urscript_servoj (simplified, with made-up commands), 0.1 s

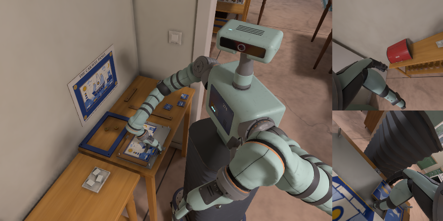R joints 31 40 -46 94 116 -109 -62, 331 -171 26, 5 -4 -100, -78 62 -7, 57, tips 15 5 105, 17 73 105, 4 75 105. L joints -12 114 54 95 141 -106 55, 378 415 575, 0 0 -100, -100 0 0, 81, tips 13 10 103, 18 -89 104, 3 -90 105. Torso joints 332. Base. Camera 511 601 1092, -23 -68 -70, -95 31 0
right: servoj([0.5404, 0.6942, -0.8069, 1.6345, 2.0243, -1.9082, -1.0895])
right: rq_move(76)
right: set_thumb([0.015, 0.005, 0.105])
right: set_index([0.017, 0.073, 0.105])
right: set_middle([0.004, 0.075, 0.105])
left: servoj([-0.2149, 1.9936, 0.9348, 1.6619, 2.4525, -1.8424, 0.9603])
left: rq_move(0)
left: set_thumb([0.013, 0.010, 0.103])
left: set_index([0.018, -0.089, 0.104])
left: set_middle([0.003, -0.090, 0.105])
set_torso([0.332])
set_base([0.000, 0.000, 0.0000])

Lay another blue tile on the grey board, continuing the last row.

right: servoj([0.5363, 0.7113, -0.8263, 1.7317, 1.9045, -1.8884, -1.0139])
right: rq_move(80)
right: set_thumb([0.013, 0.005, 0.105])
right: set_middle([0.004, 0.073, 0.105])
set_base([0.000, 0.000, -0.0001])
